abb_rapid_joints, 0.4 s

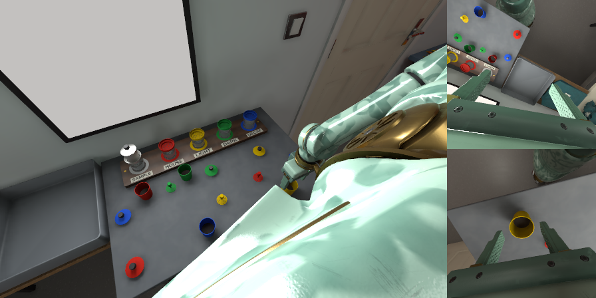R joints 20 100 -77 134 59 -49 83, 160 -420 76, 0 0 -100, 26 97 0, 67. L joints 139 34 -111 106 162 -107 98, 384 148 470, 0 0 -100, 0 100 0, 110. Torso joints 440. Base. Head -41 52. Camera 92 -50 631, 46 -41 -79, -66 -75 0
T_ROB_R: MoveAbsJ [19.7,100.4,-77.0,133.6,59.1,-49.4,82.9], vmax, fine, tool0;
T_ROB_R: g_MoveTo 67.3;
T_ROB_L: MoveAbsJ [139.3,34.5,-111.1,105.8,161.7,-106.9,97.6], vmax, fine, tool0;
T_ROB_L: g_MoveTo 110.0;
Set_torso [440.4];
Set_base [0.0,0.0,0.0];
Set_head [-41.3,52.1];

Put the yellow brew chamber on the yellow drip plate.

T_ROB_R: MoveAbsJ [19.2,98.1,-77.5,131.5,57.8,-49.1,83.3], vmax, fine, tool0;
Set_base [-0.1,0.0,0.0];
Set_head [-41.2,52.1];
